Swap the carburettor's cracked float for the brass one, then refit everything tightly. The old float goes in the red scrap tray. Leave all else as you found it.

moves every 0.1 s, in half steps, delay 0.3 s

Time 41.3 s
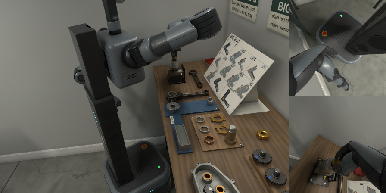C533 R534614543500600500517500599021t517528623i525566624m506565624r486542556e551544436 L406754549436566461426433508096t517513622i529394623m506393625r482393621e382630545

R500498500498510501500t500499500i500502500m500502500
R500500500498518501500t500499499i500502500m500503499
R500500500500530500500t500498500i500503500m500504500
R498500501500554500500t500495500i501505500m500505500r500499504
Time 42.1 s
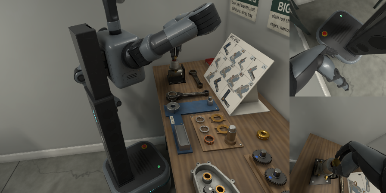C533 R534614543500600500543500590031t517523623i526571624m506570624r487542557e550540441 L406754549436566461426433508096t517513622i529394623m506393625r482393621e382630545

R501502502499610498500r500500504e483472622
R502500499499612498500r500500502
R502500499499612498500
R500502500497610499500e485510588
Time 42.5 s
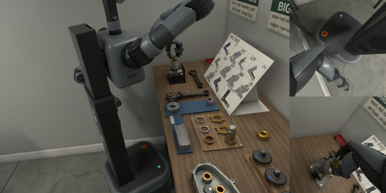C533 R534614544500600501593500538036t517520623i526573624m506573624r487540564e549531461 L406754549436566461426433508096t517513622i529394623m506393625r482393621e382630545

R500502500498610501500
R500500500500612500500
R502502499500610500500e504528537
R502502499500610500500
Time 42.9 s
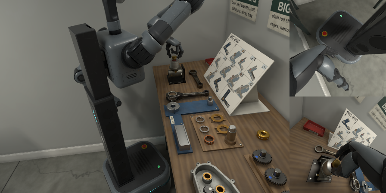C533 R535614544500600501591500458037t517520623i526573624m506573624r487540566e545530483 L406754549436566461426433508096t517513622i529394623m506393625r482393621e382630545

R500502500500608500500
R500500500500608500500
R502500499500608500500e520518479
R501502497502610499500
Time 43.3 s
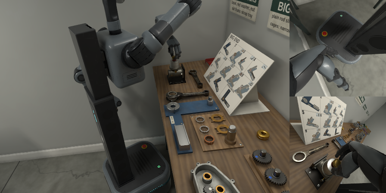C533 R535614544500600500530500405037t517520623i526573624m506573624r487540566e546535491 L406754549436566461426433508096t517513622i529394623m506393625r482393621e382630545

R499502498502610499500
R499500498500610500500
R499500498502610499500e518498426
R499500498502610499500
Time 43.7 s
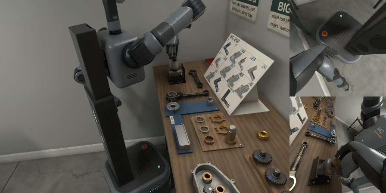C533 R535614545500600500451500413037t517520623i526573624m506573624r487540566e551540488 L406754549436566461426433508096t517513622i529394623m506393625r482393621e382630545

R497500497502610499500
R497500497502610499500e496484403
R497500499502610499500
R497498499502610499500
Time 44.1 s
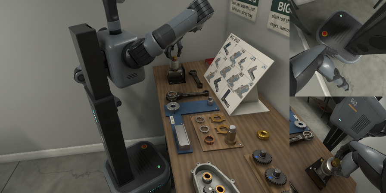C533 R535614544501600500403500476037t517520623i526573624m506573624r487540566e555541473 L406754549436566461426433508096t517513622i529394623m506393625r482393621e382630545

R496498500503612497500
R496498500504584499500
R496498500504540499500
R500500500502510499500
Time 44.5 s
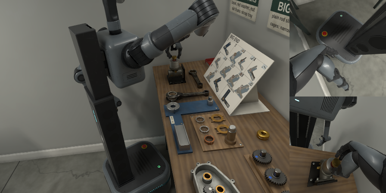C533 R535614544500600499417500556037t517520623i526573624m506573624r487540566e552537453 L406754549436566461426433508096t517513622i529394623m506393625r482393621e382630545

hold
hold
Rt500505500i500496500m500495500
R497500499t500511500i499490500m500490500
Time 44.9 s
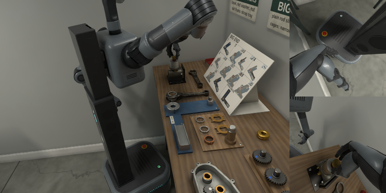C533 R534614544500600500444500583037t517520623i526573624m506573624r487540566e548533445 L406754549436566461426433508096t517513622i529394623m506393625r482393621e382630545

Rt500503500i500499500m500499500
Rt501510498i500497499m500497499r500500498
Rt502518494i500495498m500495497r500500497
Rt502524492i499490497m500491496
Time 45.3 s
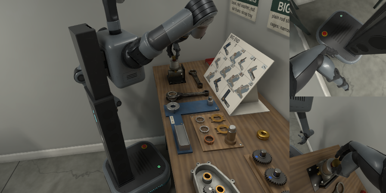C533 R534614544500600501444500583029t517524623i526569624m506569624r487540566e548534445 L406754549436566461426433508096t517513622i529394623m506393625r482393621e382630545

Rm500493497r500500497
Rt502523493i499490498m500491498r500500497
R497498503500488500500
R497498503500466500500m500492498r500500497
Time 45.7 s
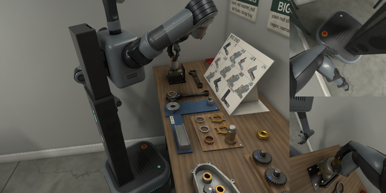C533 R535614544500600501444500583022t518528622i525566623m506566623r487540564e548534445 L406754549436566461426433508096t517513622i529394623m506393625r482393621e382630545

R499500503498436501500e521516543
R500500504498410501500r500501497
R500500504500394500500
R500500504500390500500
